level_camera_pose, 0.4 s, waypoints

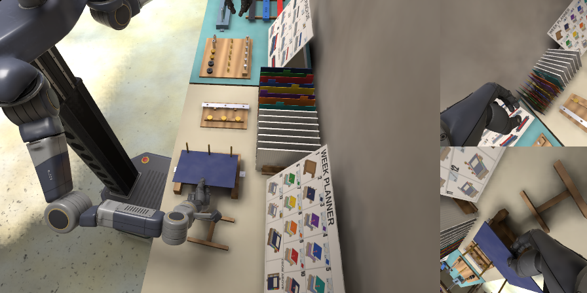R -96 847 413, 6 10 99, 24 97 -11, 0, tips 17 42 123, 23 57 124, 8 53 125, -10 43 56, -22 42 51. L 35 551 919, 9 99 5, -92 6 39, 12, tips 15 -33 124, 23 -61 126, 7 -60 125, -10 -40 66, -21 -39 60. Base. Camera 956, -4 84 55, 100 5 0
R476712353506510599524597489000t500500500i500500500m500500500r500500500l500500500 L509638480509599505408506539012t500500500i500500500m500500500r500500500l500500500 B500500500

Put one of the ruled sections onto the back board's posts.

R476717356504516599528595484000t494521490i499494498m497486492r500499500l501500501 L512643459527595512421515560012i500499499r500499500l501500500
